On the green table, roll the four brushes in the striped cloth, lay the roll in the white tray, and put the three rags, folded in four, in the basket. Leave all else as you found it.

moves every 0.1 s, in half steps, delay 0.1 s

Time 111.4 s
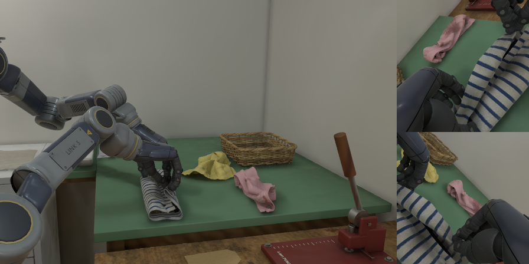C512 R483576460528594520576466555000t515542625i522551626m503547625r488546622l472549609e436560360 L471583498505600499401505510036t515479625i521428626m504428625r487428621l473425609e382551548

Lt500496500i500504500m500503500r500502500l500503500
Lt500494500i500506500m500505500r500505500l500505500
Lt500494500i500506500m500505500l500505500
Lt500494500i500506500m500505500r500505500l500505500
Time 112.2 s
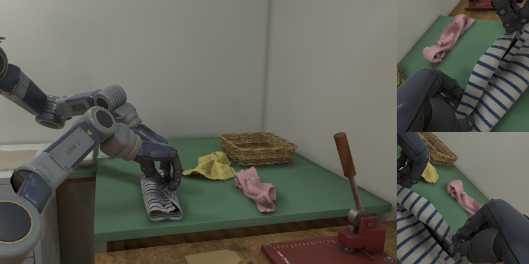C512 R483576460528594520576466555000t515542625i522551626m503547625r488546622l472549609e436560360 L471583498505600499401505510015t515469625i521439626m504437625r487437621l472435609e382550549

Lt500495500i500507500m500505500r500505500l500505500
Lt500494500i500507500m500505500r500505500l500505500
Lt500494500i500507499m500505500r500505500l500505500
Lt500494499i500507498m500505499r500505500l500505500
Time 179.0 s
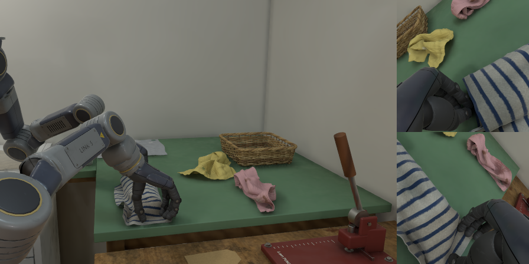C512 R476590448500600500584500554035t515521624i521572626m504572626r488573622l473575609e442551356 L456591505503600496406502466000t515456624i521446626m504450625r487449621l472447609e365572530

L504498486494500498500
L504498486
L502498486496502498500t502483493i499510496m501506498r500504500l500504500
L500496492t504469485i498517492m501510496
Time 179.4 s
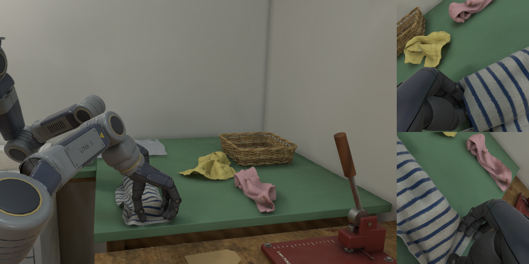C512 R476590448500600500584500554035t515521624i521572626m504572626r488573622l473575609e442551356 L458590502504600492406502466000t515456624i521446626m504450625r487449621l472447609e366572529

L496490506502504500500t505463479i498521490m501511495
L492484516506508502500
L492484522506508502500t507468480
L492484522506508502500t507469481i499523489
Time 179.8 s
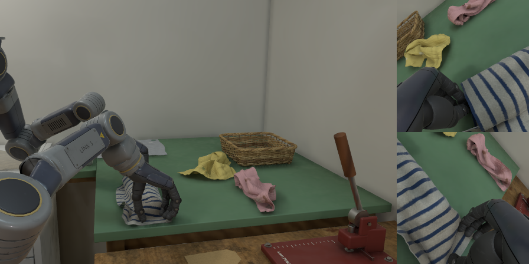C512 R476590448500600500584500554035t515521624i521572626m504572626r488573622l473575609e442551356 L457588503504600494405502470000t513449622i520445626m502452625r487453621l472451609e366572531

L492484520506508502500
L492488516
L496494506502502500500t503492496i499511496m502502498r500498500l500499500
L498498500t502497497i499508497m502501499r500496500l500496500
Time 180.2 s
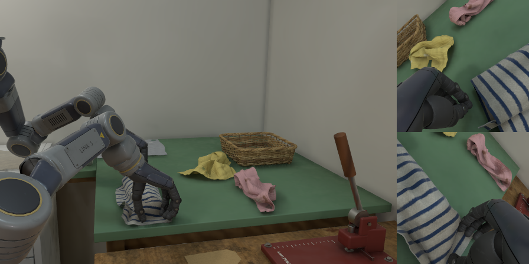C512 R476590448500600500584500554035t515521624i521572626m504572626r488573622l473575609e442551356 L455586508502600497404501474000t513447621i522445626m502452625r487453621l472451609e365570534

Lt501500498i499507498m502500499
Lt501497497i499507498m501501499
Lt500501499i500504499m500499500
L494498500500498500500t499503500i500502499m500497501r500498500l500498500
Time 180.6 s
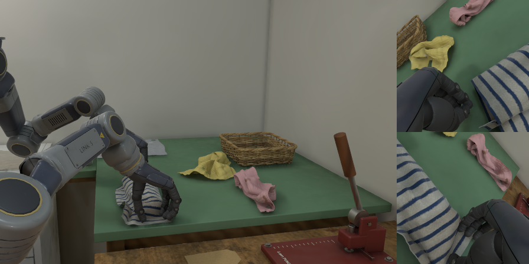C512 R476590448500600500584500554035t515521624i521572626m504572626r488573622l473575609e442551356 L456586507502600497403502474000t515451621i522445626m504452624r487449621l472447609e365569534

L488498498500492500500t499512502i500495501m499490502r500492501l500493500
L482498498502488502500t498521502i501488501m499482503r500489500l500489500
L480498498502488502500t498523502i501485501m499485501r500486500l501489500
L480498496502490502500i500488500m500488500r500489500l500492500e498502498
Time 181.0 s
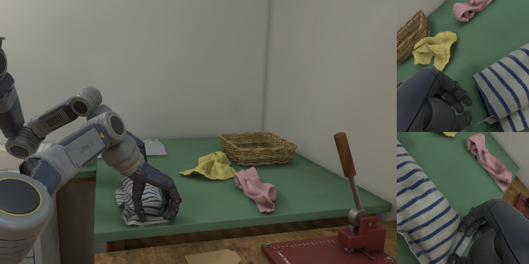C512 R476590448500600500584500554035t515521624i521572626m504572626r488573622l473575609e442551356 L453585507502600498405501468012t514466623i523438627m503440626r487440622l472439609e365570533

L480498498502490502500t501507500i499495499l500492500e498502498
L480498498502488502500i498500499e500504496
L480498498502488502500t501500501i499501499m501499500
L484498494502492502500
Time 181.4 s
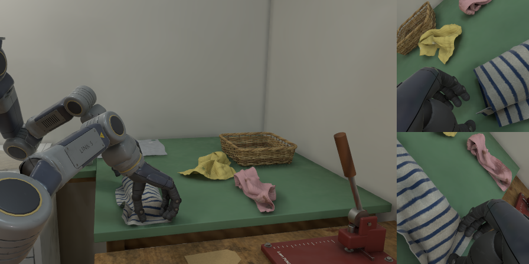C512 R476591448500600500584500554035t515521624i521572626m504572626r488573622l473575609e442551356 L449585507501600499408500460030t514476623i522430626m503431626r487432622l472430609e364571532

L492500488
L500500484t501499500i499501499
L502500484t501499500
L502500484
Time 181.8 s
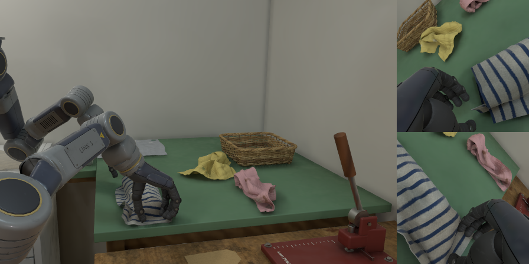C512 R476590448500600500584500554035t515521624i521572626m504572626r488573622l473575609e442551356 L448585504500600500409500458029t515475624i521432625m504431626r487432622l472429609e366572530

L500500484
L500500484
L500500484
L500500488
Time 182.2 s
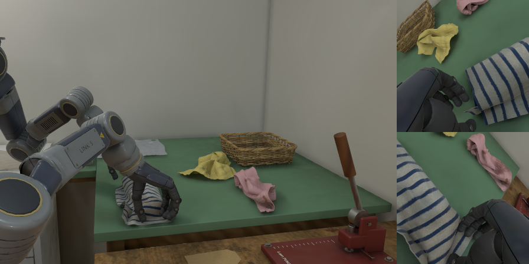C512 R476590448500600500584500554035t515521624i521572626m504572626r488573622l473575609e442551356 L448585501500600500409500458028t515475624i521432625m504431626r487432622l472429609e368572530

L500498494
hold
hold
Lt500496500i500504500m500506499r500506500l500505500
hold
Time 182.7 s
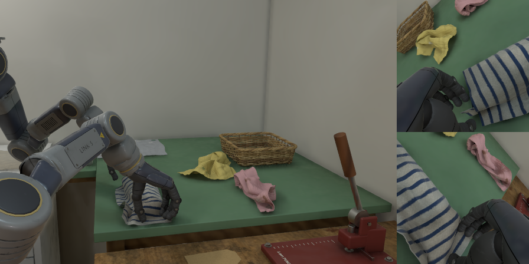C512 R476590448500600500584500554035t515521624i521572626m504572626r488573622l473575609e442551356 L449585500500600500409500458028t515475624i521432625m504431626r487432622l472429609e369572529

Lm500506499r500506500l500505500
Lt500497500i500504500m500505500r500506500l500506500
Lt500497500r500506500l500506500
Lt500497500i500504500m500504500r500506500l501506500
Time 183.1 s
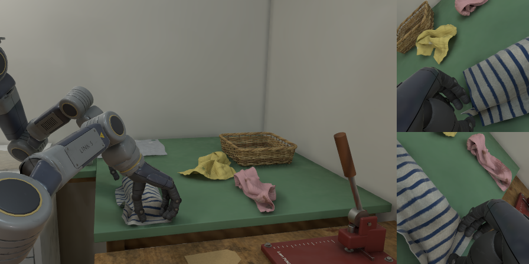C512 R476590448500600500584500554035t515521624i521572626m504572626r488573622l473575609e442551356 L449585500500600500409500458018t515471624i521436625m504438625r487439622l472435609e369572529

Lt500496500i500504500m500505500r500506500l501506500
Lt500496500i500504500r500506500l500506500
Lt500496500i500504500m500505500l500506500
Lt500496500i500504500m500505500
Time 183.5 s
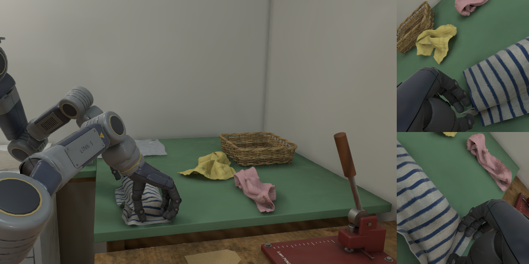C512 R476590448500600500584500554035t515521624i521572626m504572626r488573622l473575609e442551356 L449585500500600500409500458009t515467624i521441625m504444625r487446622l473443610e369572529

Lt500496500i500504500m500505500
Lt500496500i500505500m500503500
Lt499496500i500505500m500505500r500504500l500504500
Lt499496500i500505500
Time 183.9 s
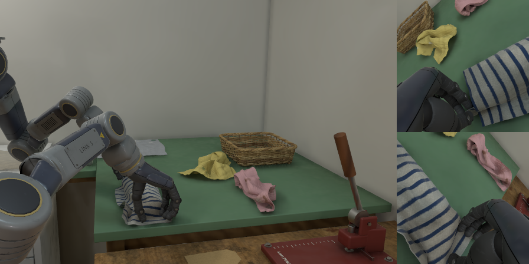C512 R476590448500600500584500554035t515521624i521572626m504572626r488573622l473575609e442551356 L449585500500600500409500458000t516462624i521446625m504449625r487449622l473447609e369572529

Lt500495500i500505499
Lt500494500i500506499
Li500503499
Lt501482493i499511496m500506497
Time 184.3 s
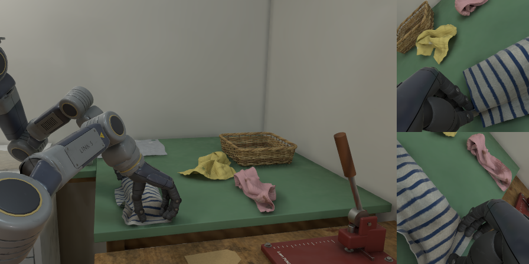C512 R476590448500600500584500554035t515521624i521572626m504572626r488573622l473575609e442551356 L449585500500600500409500458000t515461626i521448626m504452626r487452622l472451610e369572529

Lt503468484i498518492m501509495
Lt505458476i497524488m501512493
Lt506460477
hold
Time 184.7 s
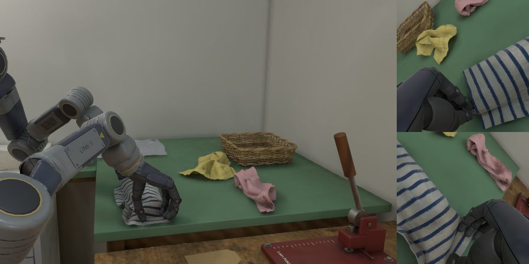C512 R476590448500600500584500554035t515521624i521572626m504572626r488573622l473575609e442551356 L449585500500600500409500458000t514459625i521449626m505453625r487453622l472451610e369572529

Lm500510494
hold
hold
L504498502
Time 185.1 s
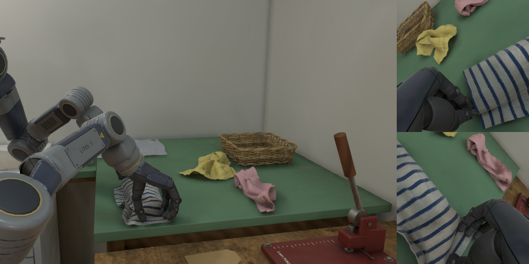C512 R476590448500600500584500554035t515521624i521572626m504572626r488573622l473575609e442551356 L449585500500600500409500458000t515459625i521449626m504455624r487453622l472451610e369572529

L512498502
L514498504
L514498504
L514496504
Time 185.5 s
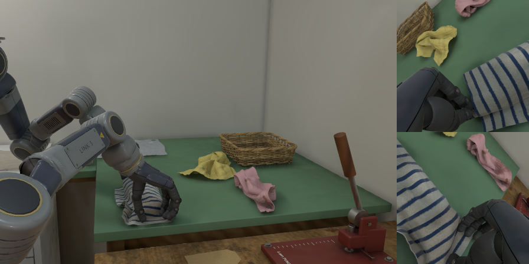C512 R476590448500600500584500554035t515521624i521572626m504572626r488573622l473575609e442551356 L451585501500600500409500458000t515458625i521449626m504456624r487453622l472451610e371572530

L514496502
L514498504
L514498504
L512498504
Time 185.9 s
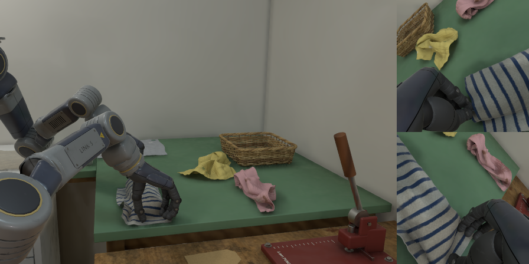C512 R476590448500600500584500554035t515521624i521572626m504572626r488573622l473575609e442551356 L454585501500600500409500458000t515458625i521449626m504456624r487453622l472451610e374571531

L512500502
L512502502
L512502504
L512502504e510492508
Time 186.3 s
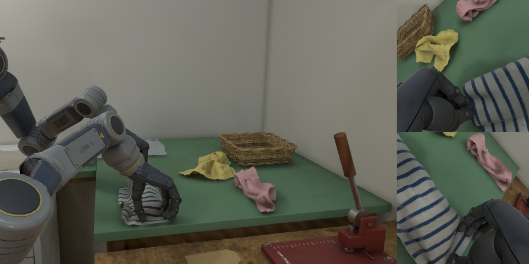C512 R476590448500600500584500554035t515521624i521572626m504572626r488573622l473575609e442551356 L458585502500600500409500458000t515458625i521449626m504456624r487453622l472451610e376570531

L512502502
L512502502
L514502502
L514502504
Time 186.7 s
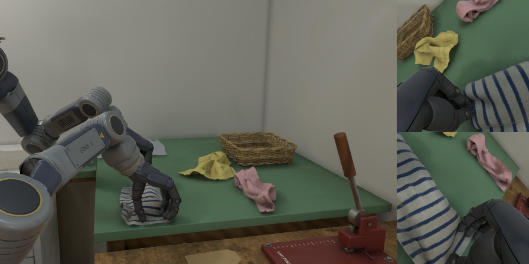C512 R476590448500600500584500554035t515522624i521572626m504572626r488573622l473575609e442551356 L461586503500600500409500458000t515458625i521449626m504456624r487453622l472451610e378568532

L512500504
hold
L500500500
L498500500
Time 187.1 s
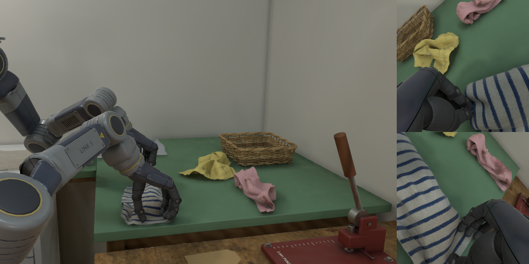C512 R476590448500600500584500554035t515522624i521572626m504572626r488573622l473575609e442551356 L463586504500600500409500458000t515458624i522449626m504457624r487453622l472451610e380568533

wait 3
L498498502t505462478i497523488m501507495
Lt503472486i498516493m501501498r500497500l499497500
L498498504t501493496i499501498m500491500r500490501l499493500
L498500504t500508500i500490500m499485501r500491500l500487500
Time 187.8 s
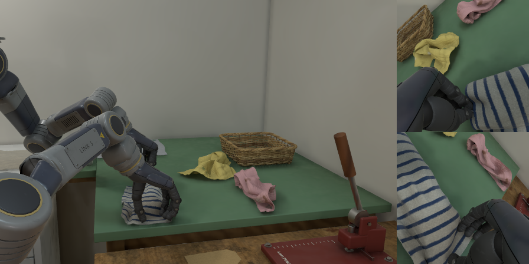C512 R476590448500600500584500554035t515522624i521572626m504572626r488573622l473575609e442551356 L463586504500600500409500458000t515457624i519447626m505455624r487451622l472450609e379568533

L496498510500504500500t500512501i502489500m499483502r500489499
L494494516500508500500t499514501i501492498m500486501l500493500
L492492520500512498500t499507500i501497499m500495500r500495500l500496500
L490492518500512498500t500494500i500506499m500504500r500504500l500506500
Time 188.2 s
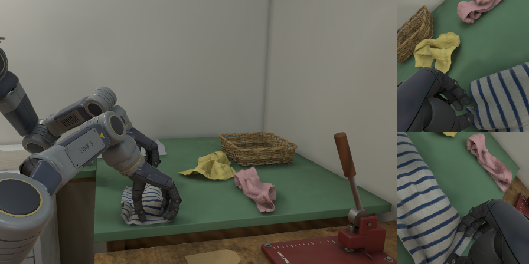C512 R476591448500600500584500554035t515522624i521572626m504572626r488573622l473575609e442551356 L463586506500600500408500461014t515467624i521437626m504438625r487440621l472438609e378568533

L478494502500514500500t500494500i500503500m500504500r500504500l501506500
L466496488500516502500i500504500m500505500r500505500l501507500e474502504
L462496480500516500500t500495500i500504500m500505500r500505500l501506500e470504502
L462496480500516500500r500505500l500506500
